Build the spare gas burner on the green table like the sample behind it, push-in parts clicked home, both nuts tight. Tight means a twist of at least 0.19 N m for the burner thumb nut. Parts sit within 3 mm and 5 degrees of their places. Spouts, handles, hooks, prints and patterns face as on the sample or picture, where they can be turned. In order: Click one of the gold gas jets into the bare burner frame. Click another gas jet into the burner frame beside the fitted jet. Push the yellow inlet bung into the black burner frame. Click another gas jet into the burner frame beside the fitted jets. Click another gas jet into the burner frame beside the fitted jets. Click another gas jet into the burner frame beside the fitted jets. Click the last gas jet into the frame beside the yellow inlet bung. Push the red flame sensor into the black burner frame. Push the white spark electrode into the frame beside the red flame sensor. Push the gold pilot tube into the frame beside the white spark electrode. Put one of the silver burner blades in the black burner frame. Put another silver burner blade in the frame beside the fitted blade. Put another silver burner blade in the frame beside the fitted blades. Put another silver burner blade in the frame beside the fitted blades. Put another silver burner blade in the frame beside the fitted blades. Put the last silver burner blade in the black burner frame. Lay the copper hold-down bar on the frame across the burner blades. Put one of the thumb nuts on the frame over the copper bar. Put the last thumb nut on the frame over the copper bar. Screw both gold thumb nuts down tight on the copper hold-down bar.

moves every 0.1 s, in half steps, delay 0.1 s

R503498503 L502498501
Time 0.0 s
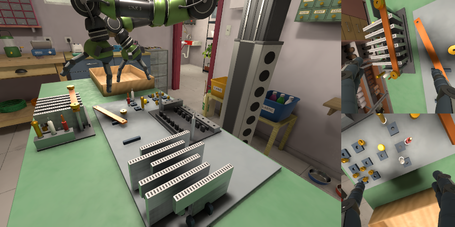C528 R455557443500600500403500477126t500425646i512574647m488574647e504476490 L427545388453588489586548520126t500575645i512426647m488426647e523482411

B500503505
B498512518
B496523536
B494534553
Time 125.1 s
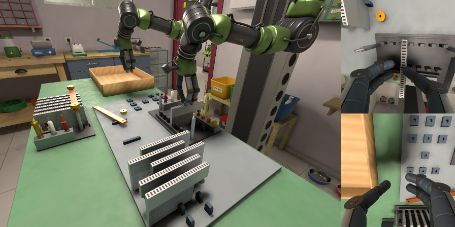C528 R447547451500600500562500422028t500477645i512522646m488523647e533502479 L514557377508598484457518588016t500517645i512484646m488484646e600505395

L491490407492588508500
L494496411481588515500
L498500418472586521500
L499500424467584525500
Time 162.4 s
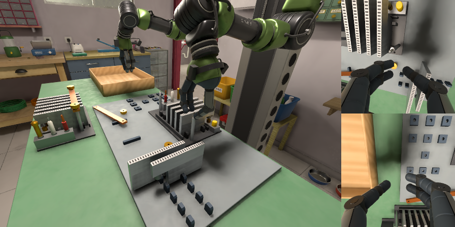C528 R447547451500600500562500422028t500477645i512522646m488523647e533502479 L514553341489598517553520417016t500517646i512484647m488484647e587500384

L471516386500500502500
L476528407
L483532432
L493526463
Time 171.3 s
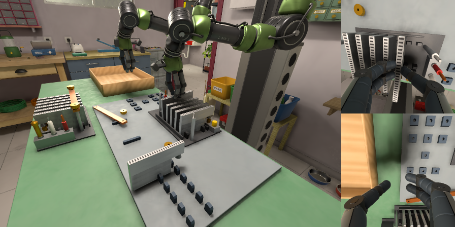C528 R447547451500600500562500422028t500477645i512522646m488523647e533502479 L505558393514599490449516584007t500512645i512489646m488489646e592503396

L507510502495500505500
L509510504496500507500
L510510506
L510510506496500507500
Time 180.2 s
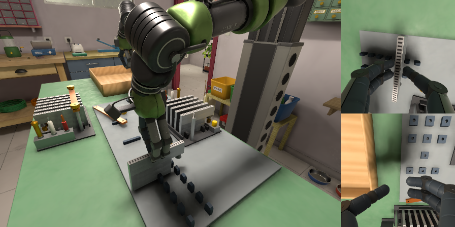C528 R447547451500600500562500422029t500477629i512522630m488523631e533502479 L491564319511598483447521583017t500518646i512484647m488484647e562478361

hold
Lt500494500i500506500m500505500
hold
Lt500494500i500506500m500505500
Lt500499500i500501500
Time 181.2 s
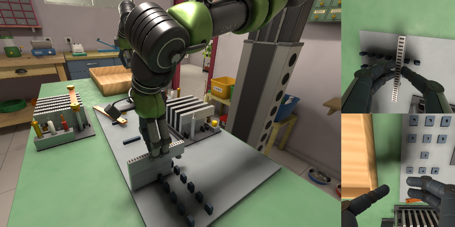C528 R447547451500600500562500422029t500477629i512522630m488523631e533502479 L491564320511598483447521583007t500512645i512489647m488488647e562478362

L502474501
L504450507
L504420516
L508404539
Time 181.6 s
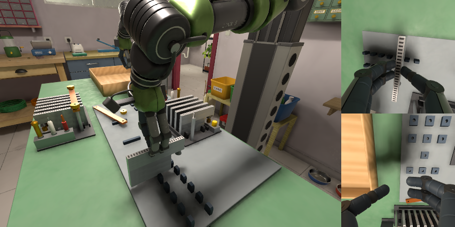C528 R447547450500600500562500422029t500477629i512522630m488523631e533502479 L491560320511598483447520583007t500512645i512489647m488488647e563479362

L511404567
L514422595501500498500
L517440613503500497500
L517456622
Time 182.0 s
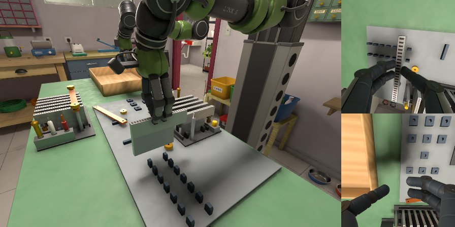C528 R447547451500600500562500422029t500477629i512522630m488523631e533502479 L493545331511598483447520583007t500512645i512489647m488488647e569488370

L518466626503500497500
L518470627505500497500
L518472627
L518472627505500497500
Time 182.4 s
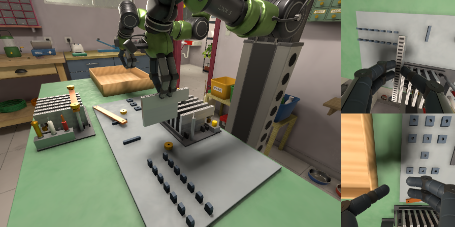C528 R447547451500600500562500422029t500477629i512522630m488523631e533502479 L496539352512598485448520583007t500512645i512489647m488488647e575494380

L518474627
L518474627506500499500
L516476628
L518490626506500499500
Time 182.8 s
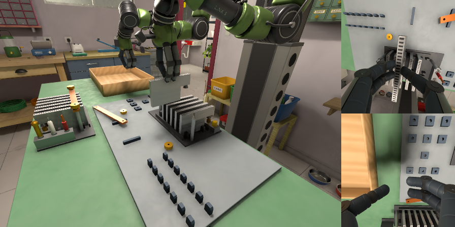C528 R447547451500600500562500422029t500477629i512522630m488523631e533502479 L498535374514598487448518583007t500512645i512489647m488488647e580498389

L517510622
L515540608503500497500
L514574587
L509592560
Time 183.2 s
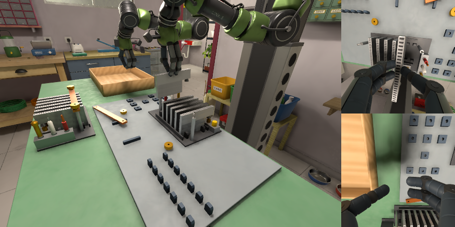C528 R447547451500600500562500422029t500477629i512522630m488523631e533502479 L501537393515598488448518584006t500512645i512489647m488488647e585501395

L508596531
L503574512
hold
R502498500 L502516500
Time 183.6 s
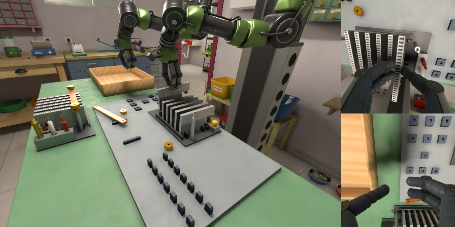C528 R447547451500600500562500422029t500477629i512522630m488523631e533502479 L502552399515598489448518584006t500512645i512489647m488488647e588502398

Lt500486494m500512495
hold
L504498501
hold
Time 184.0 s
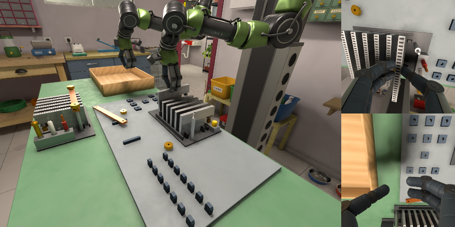C528 R447547451500600500562500422029t500477629i512522630m488523631e533502479 L502554399515598489448517584007t500512645i512489647m488488647e589502398

L504502501
L504506501501498498500
L504510501
L502512500
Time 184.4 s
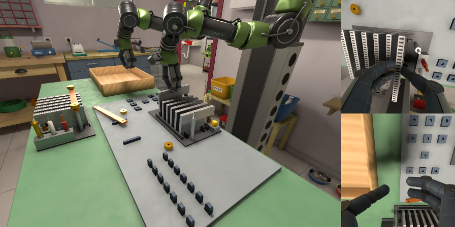C528 R447547451500600500562500422029t500477629i512522630m488523631e533502479 L502554399516598489448517584007t500512645i512489647m488488647e589502398

L502514500500498500500
L502514500
L502512500
L502512501500500500500
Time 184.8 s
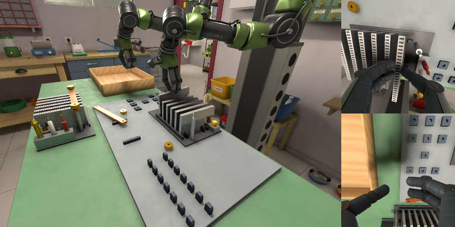C528 R447547451500600500562500422029t500477629i512522630m488523631e533502479 L502557399516598490447517583007t500512645i512489647m488488647e589502398

L500510500
L497508497
L497506497
L500508498499500502500
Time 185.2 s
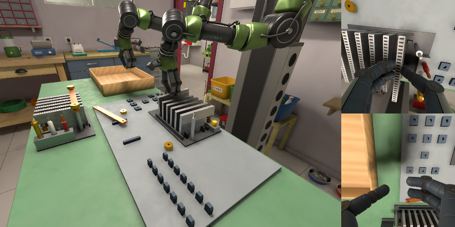C528 R447547451500600500562500422029t500477629i512522630m488523631e533502479 L501559399516598490447518583007t500512645i512489647m488488647e588502398

L504510501497500505500
L509510504496500507500
L512510505496500507500
L510508506496500507500
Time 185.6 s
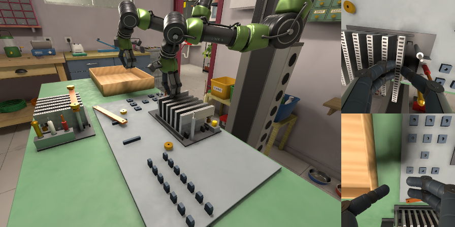C528 R447547451500600500562500422029t500477629i512522630m488523631e533502479 L502561399514598488447518583006t500512645i512489647m488488646e589503398

L510508506495500505500
L507506504497500505500
hold
hold
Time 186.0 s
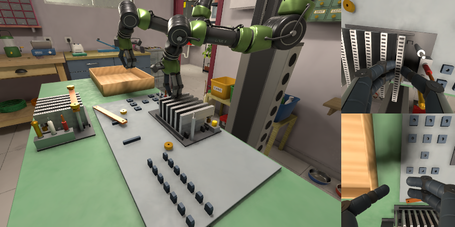C528 R447547451500600500562500422029t500477629i512522630m488523631e533502479 L503562400511598486446518583006t500512645i512489647m488488646e593504399

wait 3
L502500500
hold
hold
L504500499
hold
hold
R502480500 L502500500t500492497i500507497m500507497
R502462500 Lt500499500i500501500m500501500
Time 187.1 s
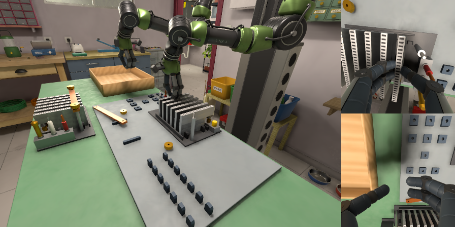C528 R447547451500600500562500422029t500477629i512522630m488523631e533502479 L503563400510598486446517583007t500512645i512489647m488488646e593504399

R502448500 L502498500t500501500i500499500m500499500
R502450501 L502496500t500503500i500498500m500497500
R502464501 L502492500t500503500i500497500m500497500
L503484497
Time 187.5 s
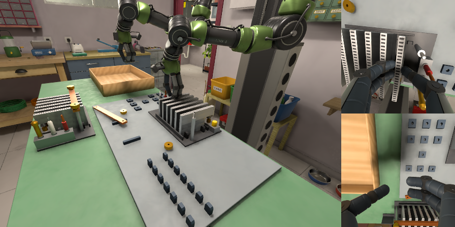C528 R447540451500600500562500422029t500477629i512522630m488523631e532501478 L503562400511598486446517583011t500515646i512487647m488486647e593504399

L511468485500496500500i500498500
L520456464500492500500i500498500
L535454433502486501500t500501500
R504498499 L548458407502480501500
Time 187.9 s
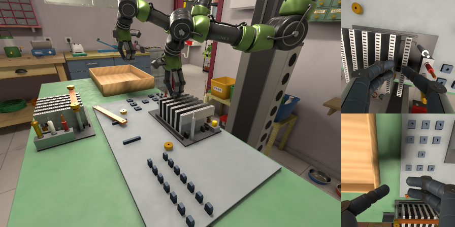C528 R447538451500600500562500422029t500477629i512522630m488523631e531501478 L504557396511598486444517581015t500516646i512484647m488484647e594504398

L557466391503474503500
L560470386503470503500
L559474384503468505500
L561476383503466503500
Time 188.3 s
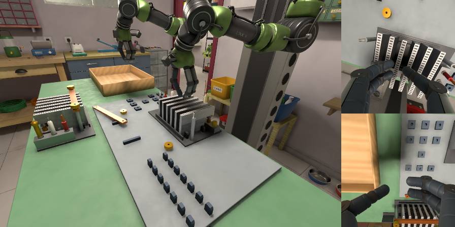C528 R447538451500600500562500422029t500477629i512522630m488523631e531501478 L513552378510599490432514572016t500517646i512483647m488484647e601505396

L559478384503464505500
L559478384503462505500
L559478384501462506500
L559476384501462506500
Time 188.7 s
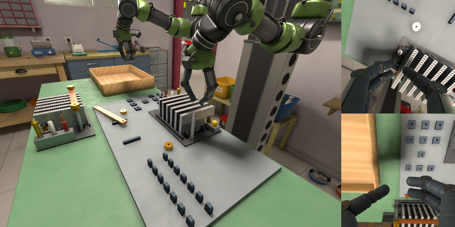C528 R447538451500600500562500422029t500477629i512522630m488523631e531501478 L522548358509600495418510557016t500517646i512483647m488484647e606506394

L561476383501462506500
L561476383501462506500
L559476384501462506500
L559478384499462504500
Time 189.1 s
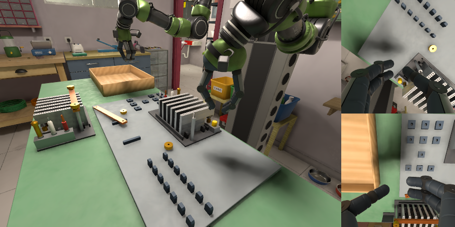C528 R447538450500600500562500422029t500477629i512522630m488523631e531501478 L532544338505600499407506537016t500517646i512483647m488484647e607506391

L559478384499464504500
L560478386499466504500
L560476386500468506500
L558480388499472504500
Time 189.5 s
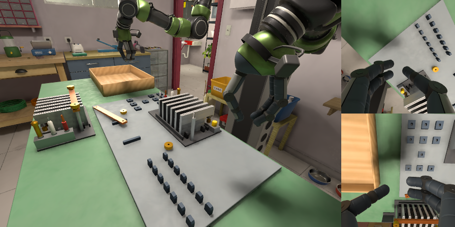C528 R447538450500600500562500422029t500477629i512522630m488523631e531501478 L541541318503600500401502517016t500517646i512483647m488484647e606505385

L552484398499476504500
L545492416499482502500
L530496447
hold
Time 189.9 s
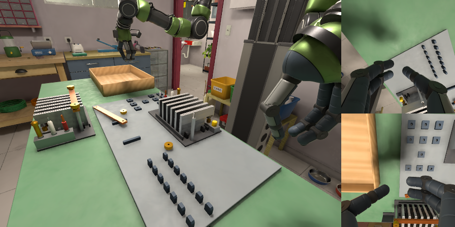C528 R447538450500600500562500422029t500477629i512522630m488523631e531501478 L549538301500600501400500503016t500517646i512483647m488484647e606503376

hold
hold
hold
hold
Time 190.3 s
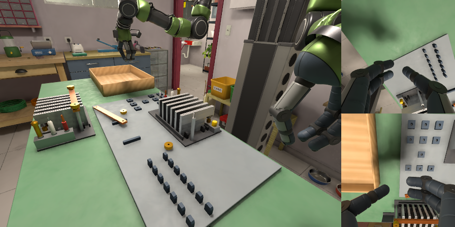C528 R447538450500600500562500422029t500477629i512522630m488523631e531501478 L550538300500600500400500502016t500517646i512483647m488484647e605503374

hold
R501498504 L499498502
hold
hold
hold
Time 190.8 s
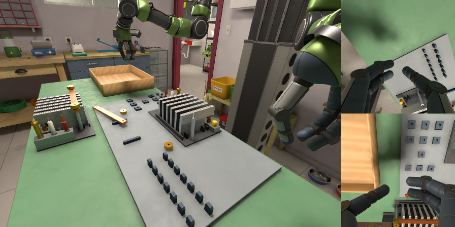C528 R447538451500600500562500422029t500477629i512522630m488523631e531501478 L550538300500600500400500503016t500517646i512483647m488484647e605503375

R502500501
R502510501e500510500 L502508501e500510500
R502526501e500526500 L502526501e500528500
R500544502e500544500 L503544503e500544500
R500550502e498552499 L500550502e500552498
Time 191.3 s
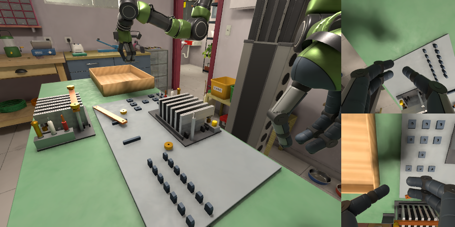C528 R447541451500600500562500422029t500477629i512522630m488523631e532503478 L550541300500600500400500502016t500517646i512483647m488484647e605504375

R500546502e498548499 L500544502e498548499
R500530502e498534499 L500528502e498534499
hold
hold
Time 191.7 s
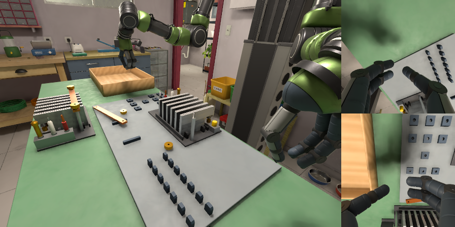C528 R447548451500600500562500422029t500477629i512522630m488523631e531511478 L550548300500600500400500502016t500517646i512483647m488484647e605512375

hold
hold
hold
R499502490498518500500
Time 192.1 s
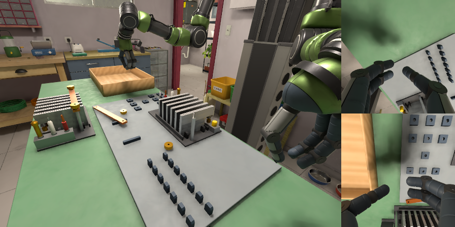C528 R447548451500600500562500422029t500477629i512522630m488523631e531511478 L550548300500600500400500502016t500517646i512483647m488484647e605513375

R496506478499538502500
R495512464495560505500
R493518456490574511500
R494524454478578520500
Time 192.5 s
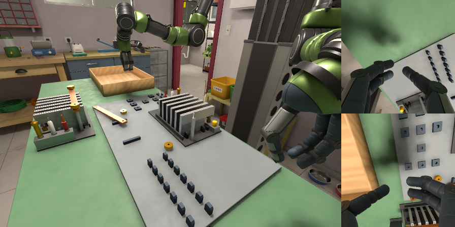C528 R446550447498600499543500410029t500477629i512522630m488523631e528510476 L550548300500600500400500502016t500517646i512483647m488484647e605513375

R497526455466576527500
R498524461458574531500
R498522468456574528500
R499520471454574522500
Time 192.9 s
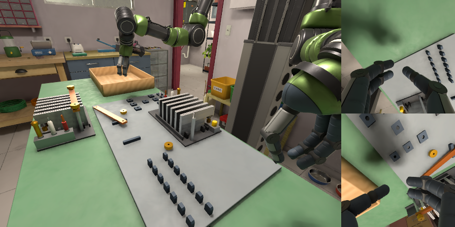C528 R445554438480597485501485401029t500477629i512522630m488523631e528510474 L550548300500600500400500503016t500517646i512483647m488484647e605513375

R497518474454576516500
R498516476454578508500
R496514478457580503500
R497514480460582496500
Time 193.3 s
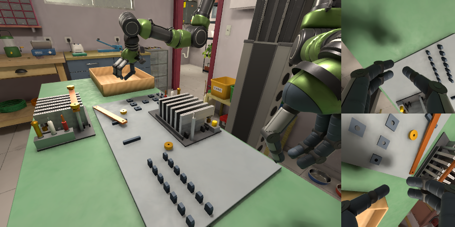C528 R443557433460588474457457420029t500477629i512522630m488523631e532512477 L550548300500600500400500502016t500517646i512483647m488484647e605513375

R499514480463582491500
R499512480465584486500
R497512480468584481500
R497510480473584476500
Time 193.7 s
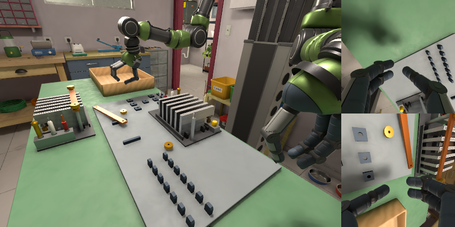C528 R443559429453585476428448454029t500477629i512522630m488523631e531511478 L550548300500600500400500503016t500517646i512483647m488484647e605513375

R495510479482582470500
R493508481500572459500
R492508484514558451500
R493504489516536459500
